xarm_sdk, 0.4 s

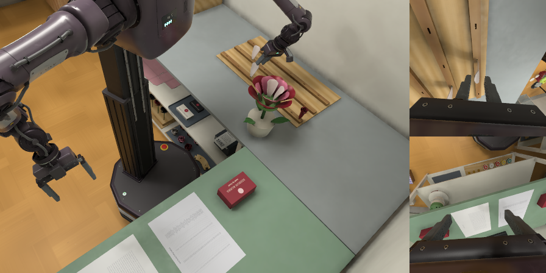R 69 -449 959, 42 0 -91, 42 89 19, 110. L 271 535 870, -41 -7 -91, -45 -85 28, 27. Base. Camera 569 -635 1822, -25 54 -81, 85 52 8
right.set_servo_cartesian([69.4, -449.1, 959.1, 168.0, 21.9, 150.0])
right.set_gripper_position(850)
left.set_servo_cartesian([270.9, 534.6, 869.9, 163.1, 18.5, -33.6])
left.set_gripper_position(208)
base.move(0.0, 0.0, 0.0)

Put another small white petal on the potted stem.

right.set_servo_cartesian([69.3, -449.2, 959.1, 168.0, 21.9, 150.0])
left.set_servo_cartesian([255.1, 532.4, 837.5, 163.5, 18.6, -33.0])
base.move(0.1, 0.0, 0.0)
